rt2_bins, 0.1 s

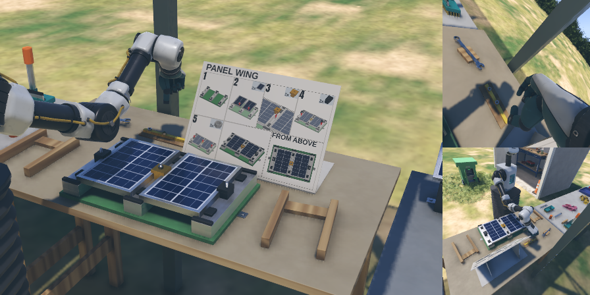R 673 -354 138, -1 1 -100, 97 25 0, 13, tips 17 27 107, 17 67 108, 6 43 74, -10 40 66, -22 39 59. Base. Camera -831 -843 811, 87 18 -47, 21 -98 2

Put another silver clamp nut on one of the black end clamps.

0 128 129 129 128 128 128 219 128 128 128 128 128 128 128 128 128 128 128 128 128 128 128 130 126 130
